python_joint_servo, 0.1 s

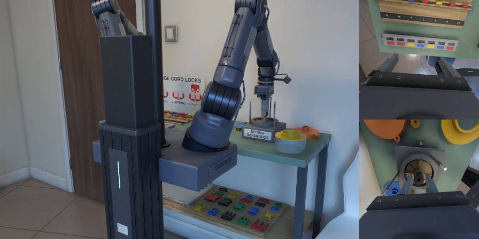R joints -28 31 -29 103 -7 51 87, 456 -195 108, 0 0 -100, -99 -17 0, 35. L joints 11 0 -16 105 -19 66 -20, 332 415 197, 0 0 -100, 0 -100 0, 110. Torso joints 478. Base. Camera -914 -741 442, 78 57 -24, 58 -81 -2
right.servo_j([-0.480, 0.538, -0.501, 1.790, -0.127, 0.883, 1.524])
right.gripper.move(0.035)
left.servo_j([0.190, 0.006, -0.273, 1.839, -0.340, 1.158, -0.347])
left.gripper.move(0.110)
torso.move(0.478)
base.move(0.000, 0.000, 0.000)

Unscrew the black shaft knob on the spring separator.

right.servo_j([-0.567, 0.569, -0.623, 1.788, -0.038, 0.880, 1.927])
right.gripper.move(0.022)
